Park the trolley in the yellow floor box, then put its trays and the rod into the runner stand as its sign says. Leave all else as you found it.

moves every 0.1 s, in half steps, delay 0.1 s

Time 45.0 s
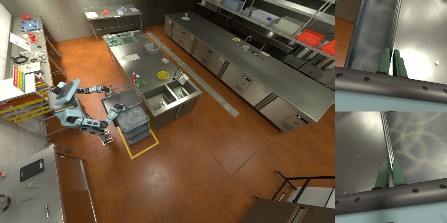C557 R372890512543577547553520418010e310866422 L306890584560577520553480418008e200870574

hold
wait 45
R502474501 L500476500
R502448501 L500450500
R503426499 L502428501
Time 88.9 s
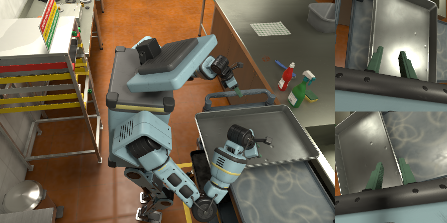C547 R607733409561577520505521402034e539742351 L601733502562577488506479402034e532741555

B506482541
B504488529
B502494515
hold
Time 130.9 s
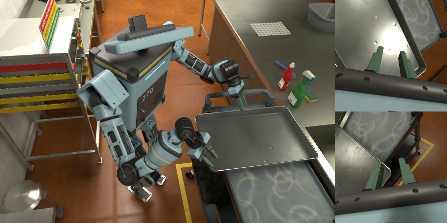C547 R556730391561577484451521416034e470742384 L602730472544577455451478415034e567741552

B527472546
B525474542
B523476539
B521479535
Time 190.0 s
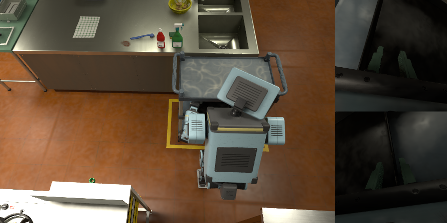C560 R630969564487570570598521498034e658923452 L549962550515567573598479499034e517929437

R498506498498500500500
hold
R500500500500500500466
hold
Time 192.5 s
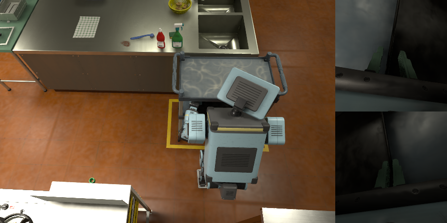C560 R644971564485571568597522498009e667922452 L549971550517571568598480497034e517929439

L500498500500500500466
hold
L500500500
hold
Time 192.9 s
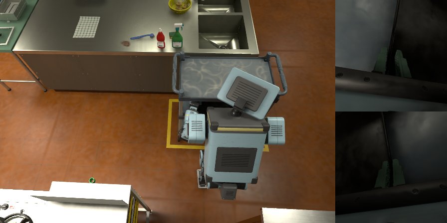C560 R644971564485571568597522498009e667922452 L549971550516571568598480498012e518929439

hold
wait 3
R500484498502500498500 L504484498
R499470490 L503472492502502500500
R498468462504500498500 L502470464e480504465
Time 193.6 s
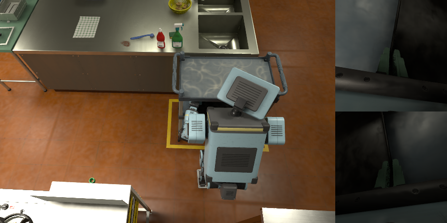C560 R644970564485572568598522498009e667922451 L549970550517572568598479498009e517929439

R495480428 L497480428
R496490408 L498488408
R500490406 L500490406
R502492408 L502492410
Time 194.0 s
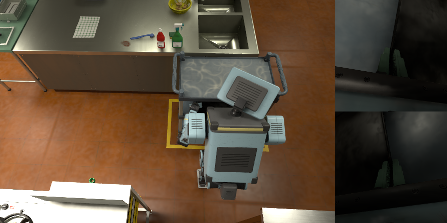C560 R644966551486571569598521498009e670927438 L549966537517571569598479498009e513930427

R504488412 L504488412
R512482411 L512480411
R524476406500500498500e538500413 L522474404500500502500
R534468410e545492419 L530468408
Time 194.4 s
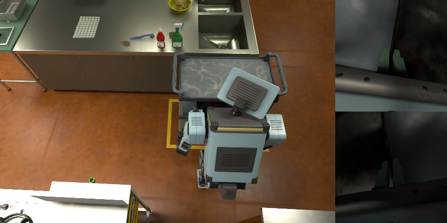C560 R644964531486571569598522498009e674930420 L550964518517571568598479498009e512931409

R537466421e541486429 L533466422
R525476452500502498500 L521472453500502502500
L507486484
R502494500
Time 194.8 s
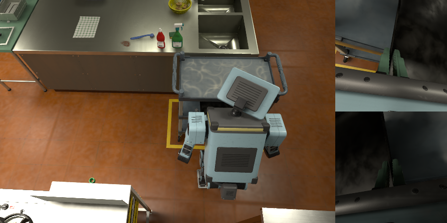C560 R650959515485571568598522498009e683928405 L556958502517571568598479498009e515929395

hold
L498496498500500502500
hold
hold
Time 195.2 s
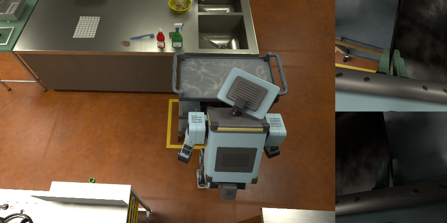C560 R650958515485572568598522498009e683928405 L556958502517571568598478498009e515929395

hold
B496503494
B490509484
R502496498 B484515472
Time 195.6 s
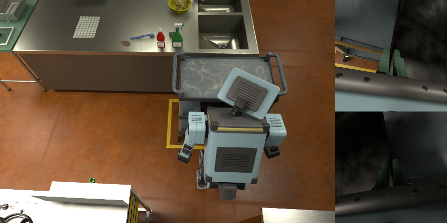C560 R651959514486572568597522497009e682928404 L557958502518572568598479497009e514929395

B477521462
B472527453
B468531445
B465534440
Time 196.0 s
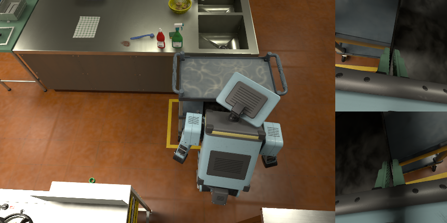C560 R655958496494572570596522485009e674928386 L560958495526571565596479485009e506929395

L498498498 B462536436
B461538434
B462538434
B463536436
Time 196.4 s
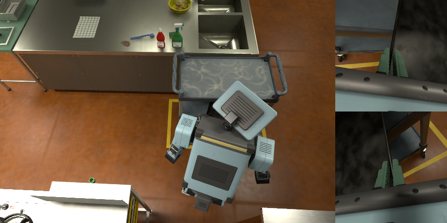C560 R657958466508571570592522467009e655928355 L563958484538571559592479466009e492929396

B466534440
B469530447
B473526454
B478520463
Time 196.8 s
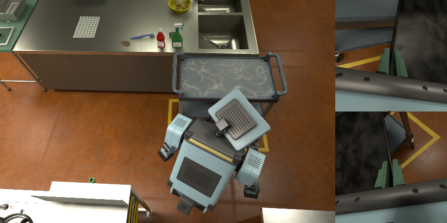C560 R653958441520571567584522451009e631928331 L564958474548571551584478451009e478929400

B485514474
B491508485
hold
hold
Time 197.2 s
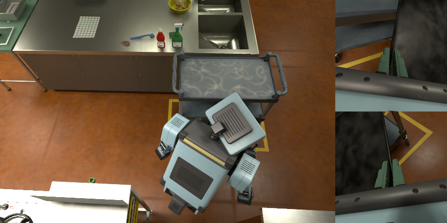C560 R651958430525571565581522445009e618928321 L564958470551571548581478445009e472929403

hold
hold
hold
R500498498500500500500 L498496498500500500500
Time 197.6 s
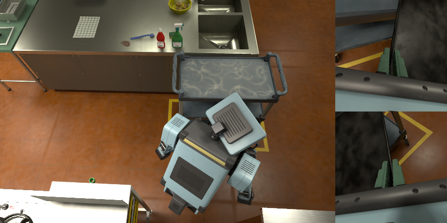C560 R651958431524572565581522446009e619928321 L564958470551571548581478445009e472929403

B500501496
L500498500 B501502487
B503504475
B504506464
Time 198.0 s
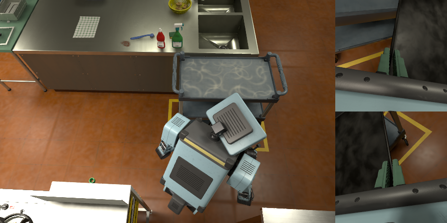C560 R653958428525572565579523444009e618928320 L567958470553572546579478444009e472929404

B504507454
R498496500 B505509445
B506510437
R498498500498500496500 B507511431
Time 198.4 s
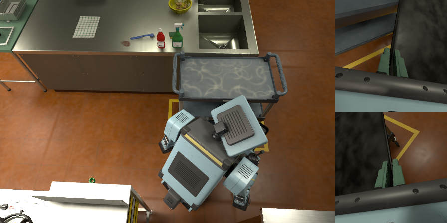C560 R660958414535572561570523433009e611928312 L581958468559572538570478433009e478929416

R500498500 L498498500504500502500 B507511426
B508512422
B508513421
B508513421
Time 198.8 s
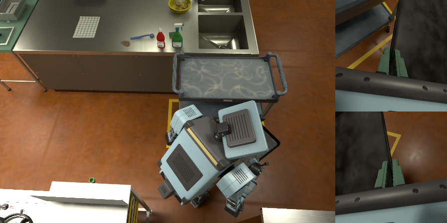C560 R667958391548571551554522419009e596928303 L602958461565572524554479418009e489929432

B507512423
B507511425
B507511430
B506510438
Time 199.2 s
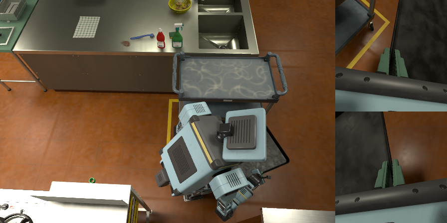C560 R668958366558571539533522408009e579928296 L621958449569572509534479408009e505929447

B505509445
B505507453
B504506462
L500496500 B502504474
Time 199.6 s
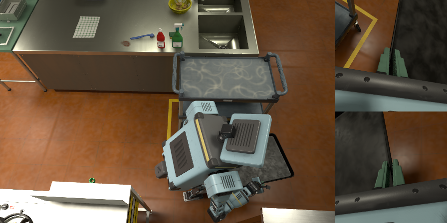C560 R666958349564571529519522404009e566928294 L633958438570572498519479404009e519929455

B501502485
hold
hold
hold
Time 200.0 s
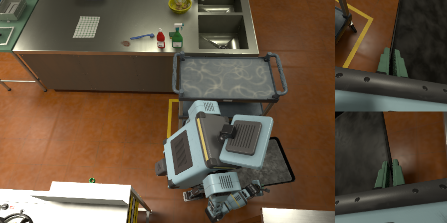C560 R665958344565572527515522404009e562928294 L635958435570572495515479403009e523929457

hold
hold
R500496500 L500496500
R500488500e498494502 L500488500e498494494
R500476500e498484504 L500476500e497484488
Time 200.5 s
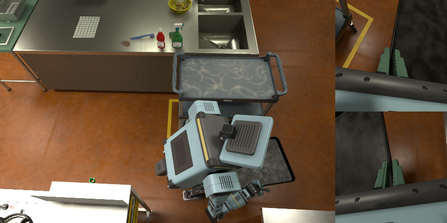C560 R665958345565572526515522404009e562928294 L635958435570572495515479403009e523929457

R500466500498500498500e496472506 L500466500502500498500e497472484
R500458500e497466508 L500458500e497466486
R500448500498500498500e498462506 L500448500e499464486
R502442500e500462506 L500442500e501464488
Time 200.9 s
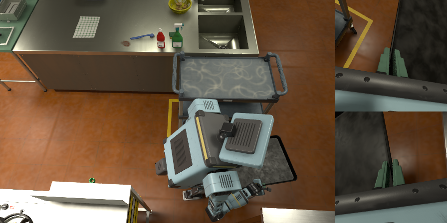C560 R665950345565571527515522404009e562923295 L636950435570571495515479403009e523924455

R502446500e500460504 L502446500502500498500e501462490
R502454500e498460504 L502454500e499460492
R500456500e496460504 L500456500e500460494
R500452500498500498500e498458502 L500452500502500498500e500458494
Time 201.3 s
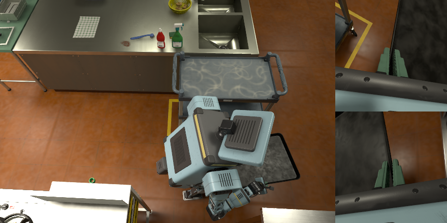C560 R666939345565571527515522404009e562915296 L636939435570571495515479403009e523916453

R500452500e498458502 L500452500e500458494
R500456500e498458504 L500456500e500458496
R500454500498500498500e498456504 L500454500e500458496
R500456500e496456502 L500456500e498456496
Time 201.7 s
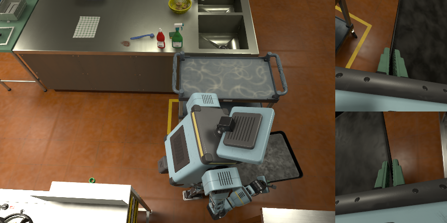C560 R666929345566571527515522404009e562905296 L636929435571571495515479403009e523907452

R500454500e496454504 L500454500502500498500e498456494
R500456500e496454504 L500456500e498456494
R500454500e498452504 L500452500e500456496
R498456500e496452504 L500456500e498456496
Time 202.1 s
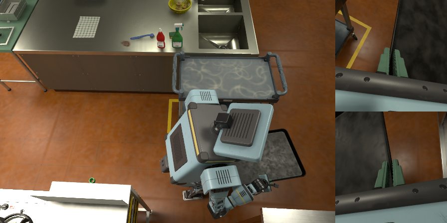C560 R666920345566570527515522404009e562895297 L637919435571570495514479403009e523897451

R498456500498500498500e496452504 L500456500e498456496
R498460500e494454504 L496460500e496456494
R496460500498500500500e496454504 L496460498e496458494
R494468500e494456504 L494468498e496460494
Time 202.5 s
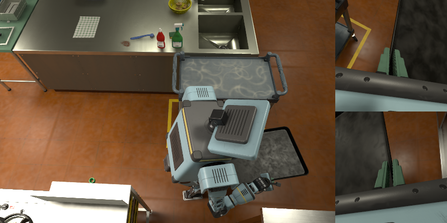C560 R666910345566570527516522404009e561885297 L637910435571570495515479403009e523888450

R492482501498500502500e490460507 L494480498502500502500e496464494
R490498501498500504500e492476507 L492496499500500504500e496476494
R492504501e494492504 L492502499e498492494
R492512501e496502502 L492508499e498502496
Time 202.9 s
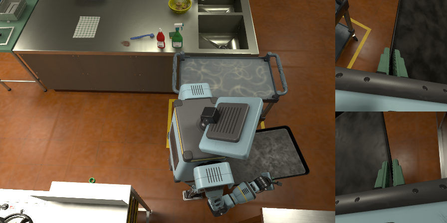C560 R665907345565571526515522404009e560877298 L636907435570571495515479403009e522880449

Re500502502 Le502502498
R502486502498500498500
hold
R502480504 L502482502
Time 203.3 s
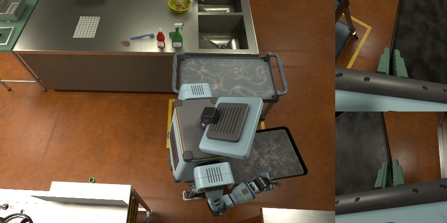C560 R665909344564572526515522404009e559877299 L635908435569572495515479403009e521881449

R503442510 L505442510
R505404518 L507404520
R507388522 L508388524
R507390522 L508392524
